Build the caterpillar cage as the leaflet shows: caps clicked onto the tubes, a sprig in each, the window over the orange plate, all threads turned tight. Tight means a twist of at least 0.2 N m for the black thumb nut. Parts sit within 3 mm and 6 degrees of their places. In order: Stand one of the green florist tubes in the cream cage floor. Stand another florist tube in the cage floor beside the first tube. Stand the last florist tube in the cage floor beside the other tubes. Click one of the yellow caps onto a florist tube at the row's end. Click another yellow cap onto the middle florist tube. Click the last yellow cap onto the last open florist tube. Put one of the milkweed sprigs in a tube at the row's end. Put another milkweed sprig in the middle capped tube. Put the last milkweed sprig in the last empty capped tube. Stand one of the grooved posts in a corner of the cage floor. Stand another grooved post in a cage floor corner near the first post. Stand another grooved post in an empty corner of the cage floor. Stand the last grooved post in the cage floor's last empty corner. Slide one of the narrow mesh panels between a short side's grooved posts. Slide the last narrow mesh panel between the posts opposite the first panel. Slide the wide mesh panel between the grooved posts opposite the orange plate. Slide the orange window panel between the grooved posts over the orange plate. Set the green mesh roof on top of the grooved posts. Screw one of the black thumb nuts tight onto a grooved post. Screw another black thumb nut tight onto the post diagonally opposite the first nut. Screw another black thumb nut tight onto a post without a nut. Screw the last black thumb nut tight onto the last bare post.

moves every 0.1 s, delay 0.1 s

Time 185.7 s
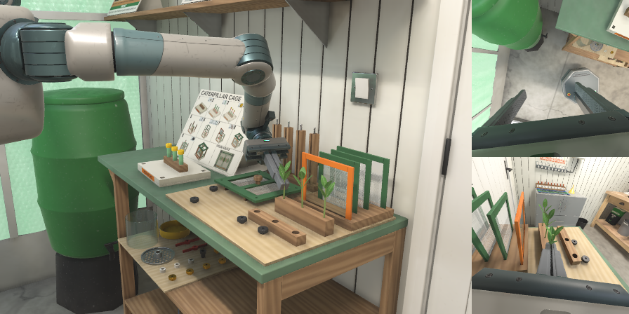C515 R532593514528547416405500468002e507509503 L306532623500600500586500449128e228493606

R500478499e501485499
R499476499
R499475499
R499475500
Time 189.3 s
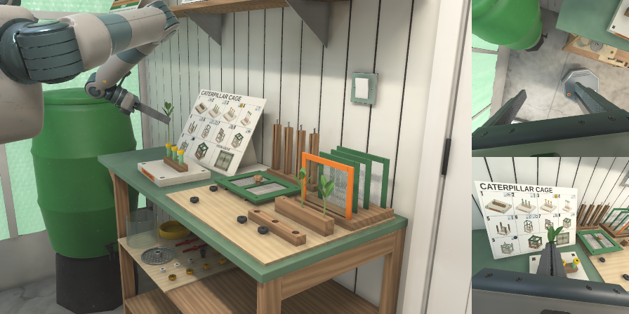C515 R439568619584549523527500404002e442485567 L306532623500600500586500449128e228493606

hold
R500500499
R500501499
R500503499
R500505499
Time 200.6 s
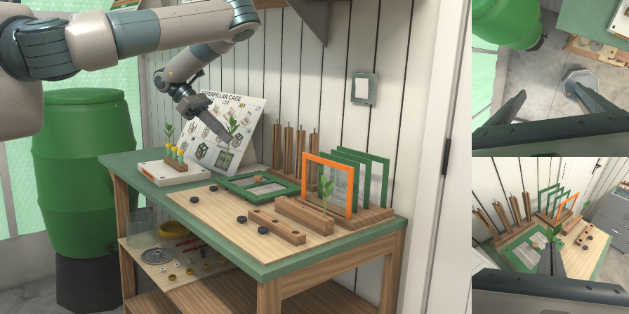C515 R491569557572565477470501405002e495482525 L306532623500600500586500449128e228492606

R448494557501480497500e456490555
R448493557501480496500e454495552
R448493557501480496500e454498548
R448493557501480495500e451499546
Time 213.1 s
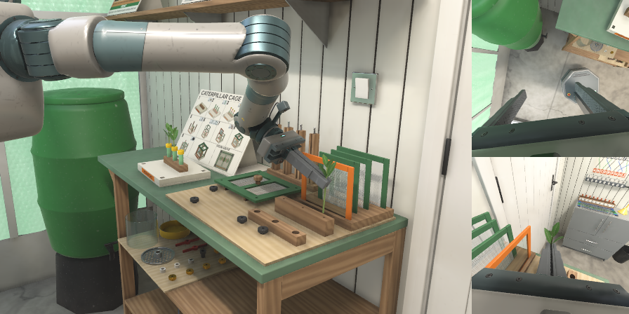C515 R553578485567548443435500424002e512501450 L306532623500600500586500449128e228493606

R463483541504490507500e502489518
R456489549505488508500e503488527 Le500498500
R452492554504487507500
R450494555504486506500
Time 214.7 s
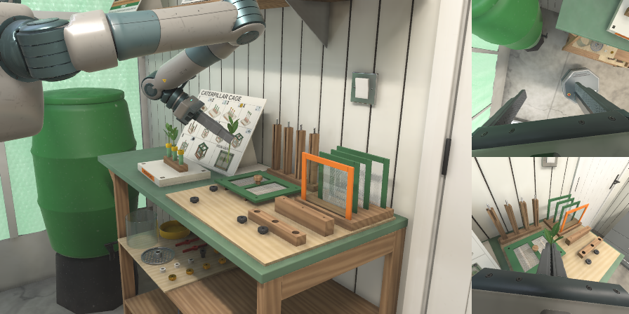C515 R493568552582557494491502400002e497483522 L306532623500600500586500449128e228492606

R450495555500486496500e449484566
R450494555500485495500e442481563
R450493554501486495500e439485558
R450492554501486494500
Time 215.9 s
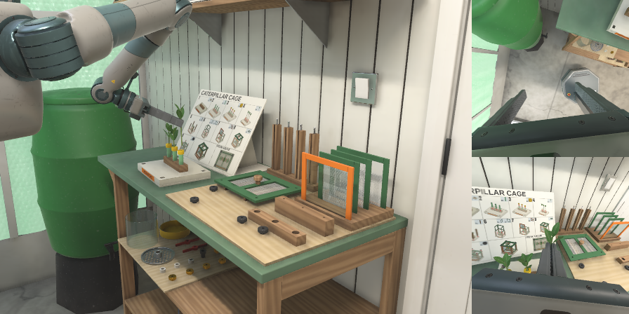C515 R454567595587544524526500404002e452477562 L306532623500600500586500449128e228492606

hold
hold
R500500498
hold
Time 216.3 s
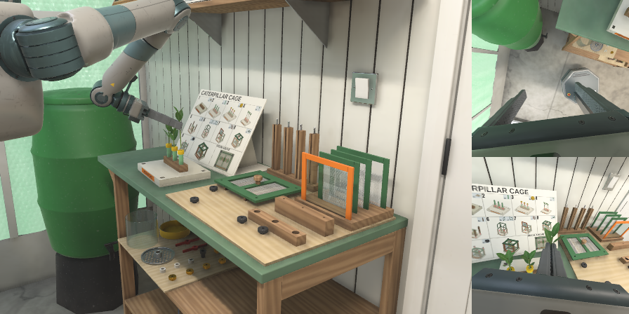C515 R453567596587544524527500404002e452477562 L306532623500600500586500449128e228492606

hold
hold
R502499498
R502499497
hold
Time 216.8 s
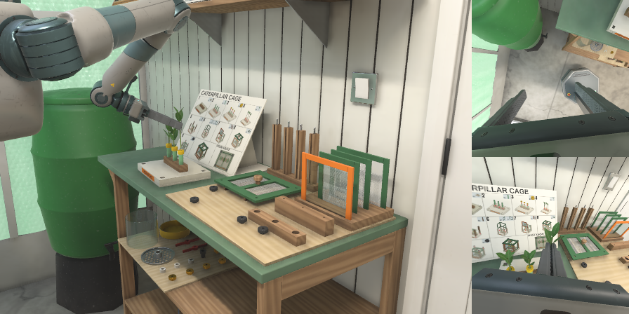C515 R453568596587544524527500404002e452477562 L306532623500600500586500449128e228492606

hold
hold
hold
R500501499
R500502498
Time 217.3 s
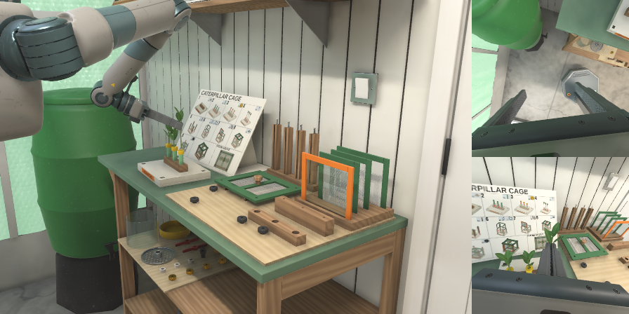C515 R454568595587544524527500404002e452477562 L306532623500600500586500449128e228492606

R500504498
R500505498
R500506499
R500507499
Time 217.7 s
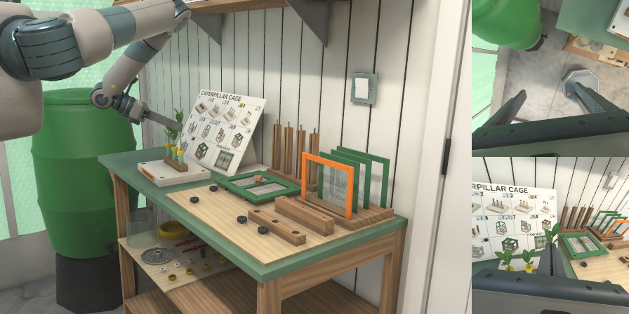C515 R453569595587544524527500404002e452479562 L306532623500600500586500449128e228492606

R500507499
R500506498
hold
hold
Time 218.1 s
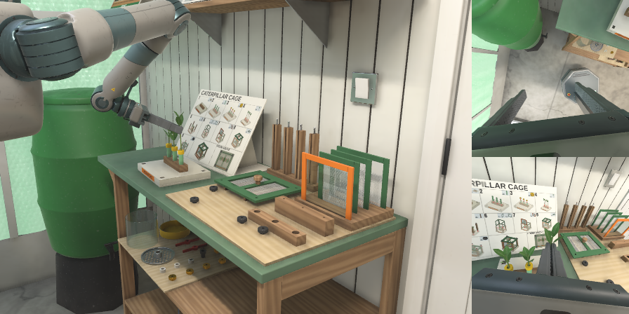C515 R453572595587544524527500404002e451481563 L306532623500600500586500449128e228492606

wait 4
R500499499
hold
hold
R500507499
R500516499
R500525498
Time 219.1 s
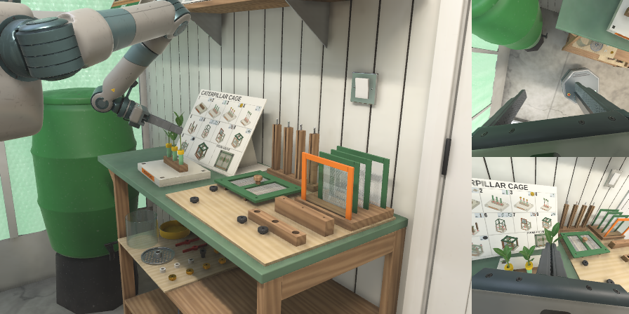C515 R453573595587544524527500404002e451482563 L306532623500600500586500449128e228492606

R500528499
R500527498
R500524499
R500517498
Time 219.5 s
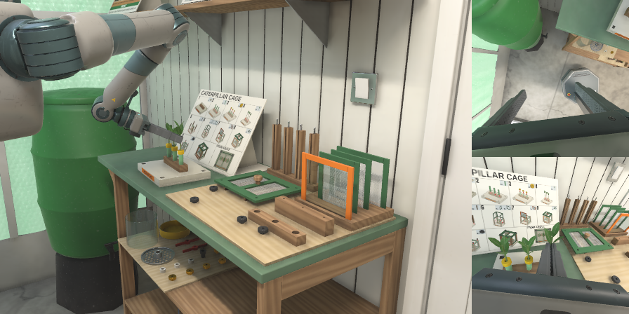C515 R453582595587543524527500404002e450490565 L306532623500600500586500449128e228492606

hold
R500503498500499500500
hold
hold
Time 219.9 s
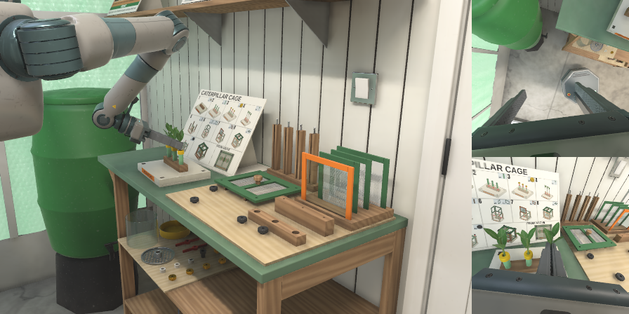C515 R453585595587544524527500404002e450492566 L306532623500600500586500449128e228492606

hold
R501499499500500500518
hold
hold
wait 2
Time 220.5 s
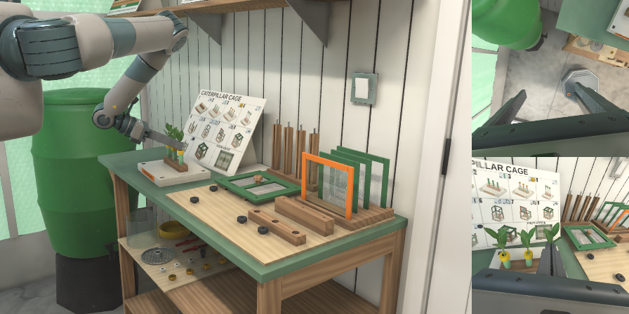C515 R453585595587544525527500404013e450492566 L306532623500600500586500449128e228492606

hold
hold
hold
hold
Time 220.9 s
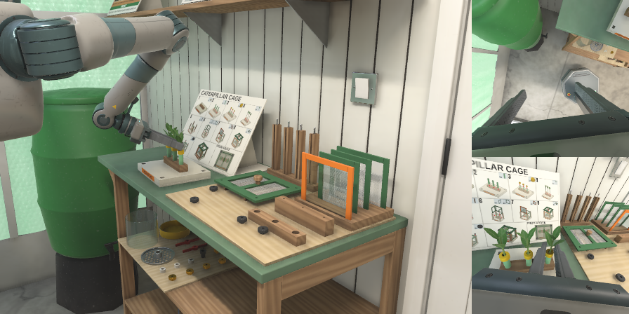C515 R453585595587543525527500404020e450492566 L306532623500600500586500449128e228492606

R490494496
R481489493
R471483490
R470478488501500501500
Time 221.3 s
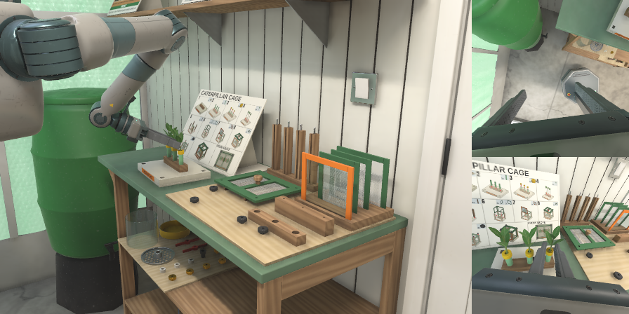C515 R449583594586544525528500404020e447491567 L306532623500600500586500449128e228492606

R476470488501499503500e490474500
R487463489501498506525e495454493
R504458490501496509500e513440481
R519457492500495512500
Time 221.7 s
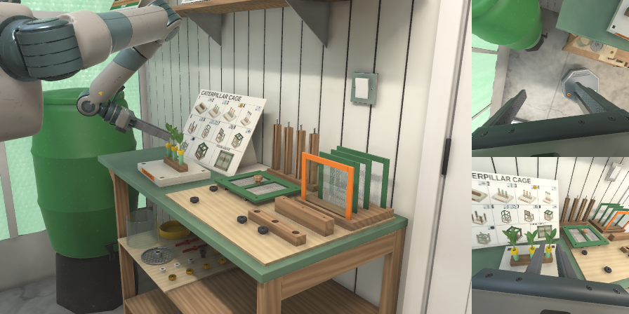C515 R443572591584548527530502405045e445479565 L306532623500600500586500449128e228492606

R536463494498495513500
R550472498496495513500
R559484501494495513500e576477437
R565492504493495512500e580496432
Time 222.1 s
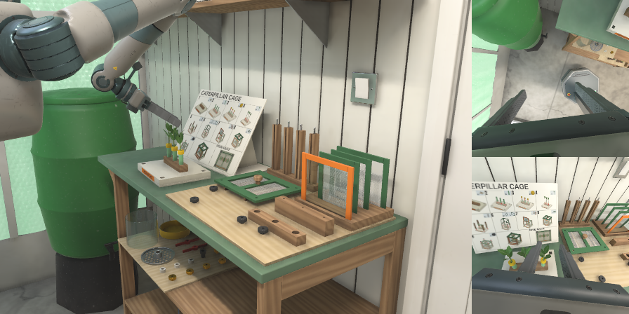C515 R456562590574560530535504406045e465463549 L306532623500600500586500449128e228492606

R567498504493494512500e581515428
R569500505493494511500e576525426
R569501504493494511500e565528429
R569501504494494511500
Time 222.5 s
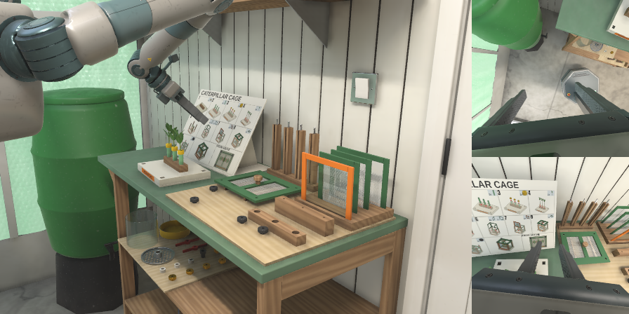C515 R478562592563572528540500408045e490469526 L306532623500600500586500449128e228492606

R569500504494494511500
R569499504494493511500
R568498504495493511500
R568497504495493511500e521518459
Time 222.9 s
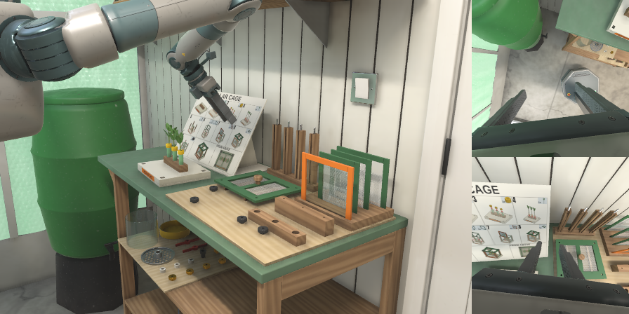C515 R500562594552581526546499411045e501472507 L306532623500600500586500449128e228492605

R567497503495493511500e517520468
R565498503495493510500
R557500503496494508500
R548503504497495506500
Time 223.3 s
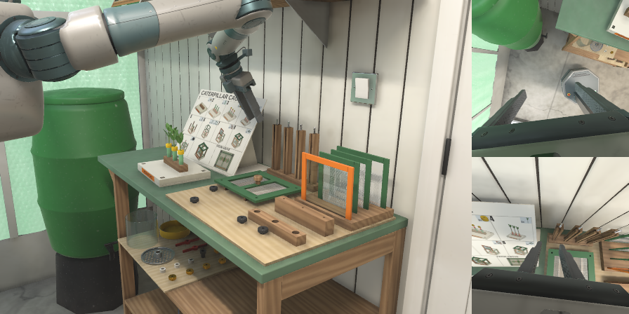C515 R521562596540588524553499415045e506478498 L306532623500600500586500449128e228492606

R535507504498496504500
R525511504499498503500
R515510502
R507505501
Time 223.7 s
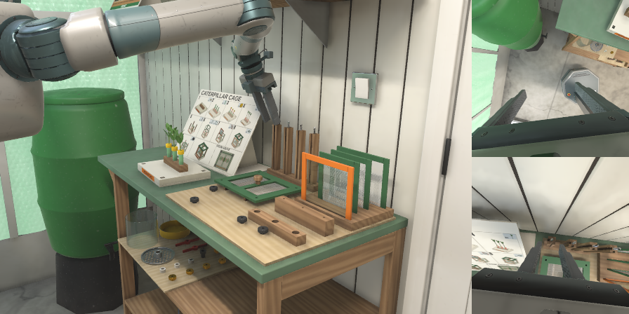C515 R531565597535591523555500417045e507482499 L306532623500600500586500449128e228492606

hold
hold
hold
hold
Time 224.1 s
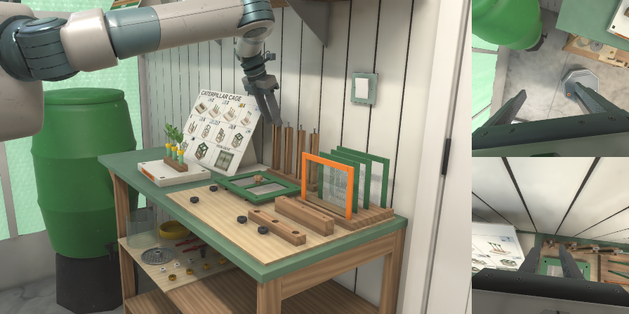C515 R532566598535591524555500417045e507482499 L306532623500600500586500449128e228492605

hold
R499499500
hold
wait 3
R504508501
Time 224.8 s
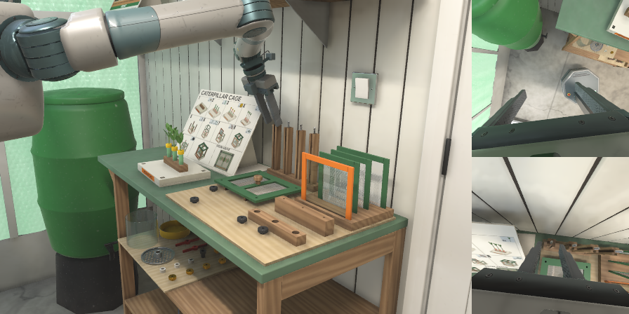C515 R532566598535591524555500417045e506482499 L306532623500600500586500449128e228492606

R508518503
R510525505
R510525505
R507517503
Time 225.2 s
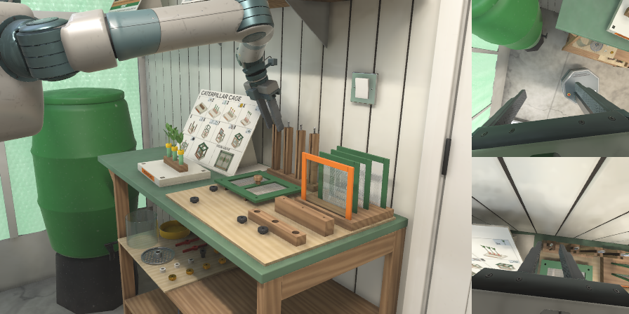C515 R534572600535591523555500417045e506486502 L306532623500600500586500449128e228492606

hold
R501502499
R500499499500499500460
R500499499500499500460
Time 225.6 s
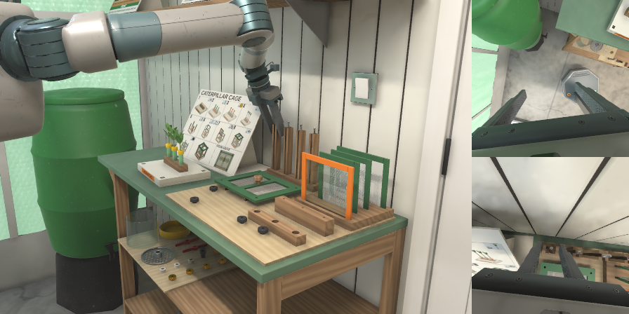C515 R535575600535591524556500417034e506487502 L306532623500600500586500449128e228492605

R500499499500500500466
hold
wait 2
R499496499
R500492499
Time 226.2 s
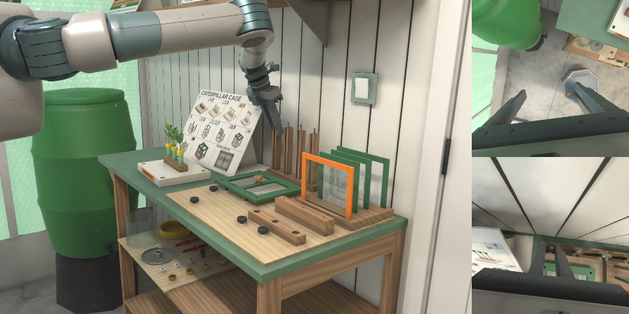C515 R535575600535591523556500417021e506487503 L306532623500600500586500449128e228492606

R500488499
R500487499
R499486499
R499485498
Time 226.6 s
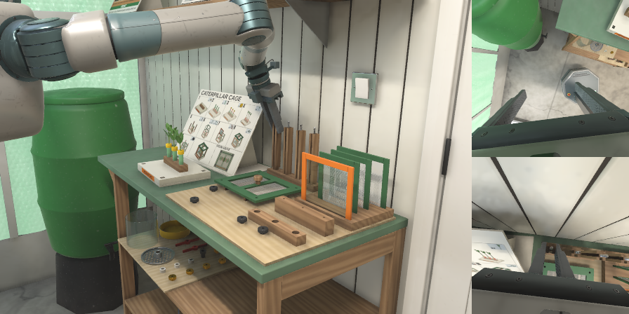C515 R535571600535591524556500417021e506486502 L306532623500600500586500449128e228492606

R495480496500502501500
R490475493500506504500
R478476488500514508500e497485501
R465482482499522512500e496485503
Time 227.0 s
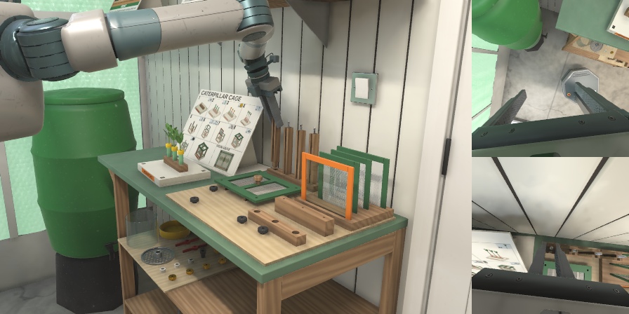C515 R534565599534591522553501415021e506482501 L306532623500600500586500449128e228492606

R450490476498531515500e495486506
R440496472496537517500e495490508
R433500470494542517500e494491511
R429502469493544517500e494493513
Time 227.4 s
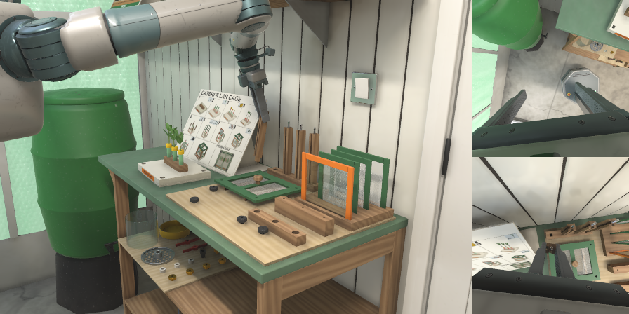C515 R518562592524596511521506402021e505478501 L306532623500600500586500449128e228492606

R426502470492545515500e493494516
R425501471491545513500e492494517
R425500473489545511500e491495519
R424500476488545510500e489494523
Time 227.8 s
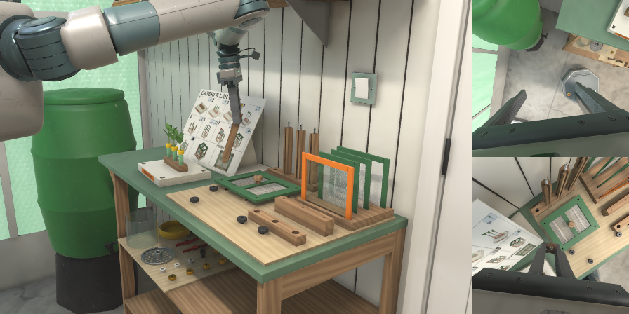C515 R495563583510599494471497404021e503475505 L306532623500600500586500449128e228492606

R425500481488546508500
R425499486487546506500
R427499492487546503500
R429499498487546502500e480495536
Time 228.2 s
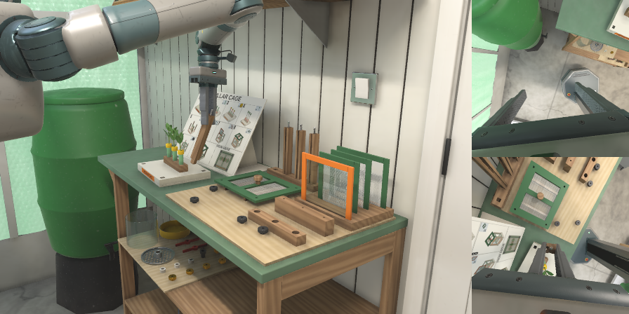C515 R471563577495598480429482431021e499473513 L306532623500600500586500449128e228492606

R432500506487546500500e477494538
R436500514488546498500
R439500522488546497500
R442500528489546495500
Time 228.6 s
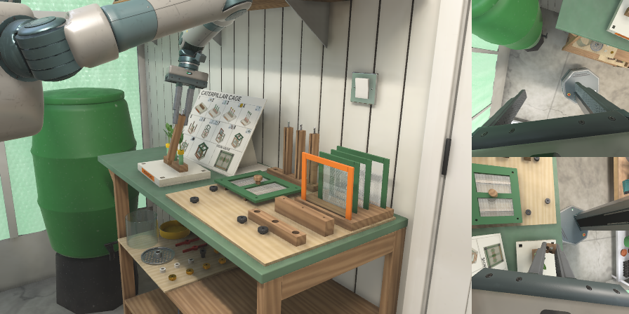C515 R450563580483594471405477478021e491471526 L306532623500600500586500449128e228492606

R446500534489546495500
R449500539490545494500e463497542
R452499544490545494500
R455499548490545494500
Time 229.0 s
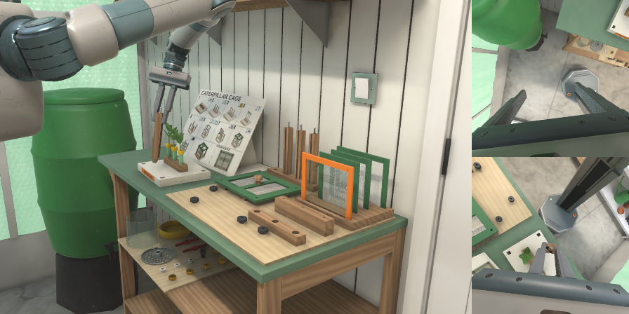C515 R432563591474592470406483530021e479470539 L306532623500600500586500449128e228492606

R460498549491543494500
R465500548492541495500
R471502542493535496500
R478506534494528497500
